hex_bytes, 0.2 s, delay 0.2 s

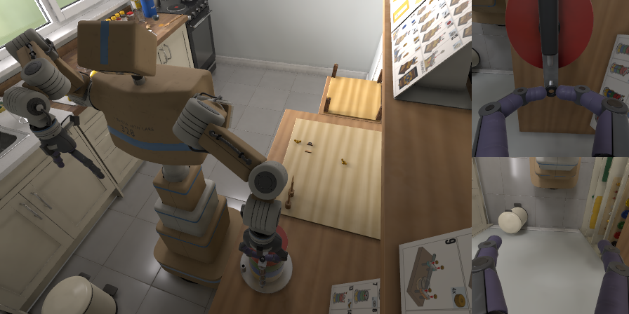R -497 564 493, 0 100 0, 94 0 -33, 126, tips 0 -74 146, 0 74 147. L 21 710 276, 0 100 0, 97 0 -25, 11, tips 0 15 130, 0 -12 131. Base. Camera 957, -5 74 67, 100 7 0

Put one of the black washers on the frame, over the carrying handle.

8008008008008008000008008008008008008007FD7FC82080380481DFFF800800800800800800800800800
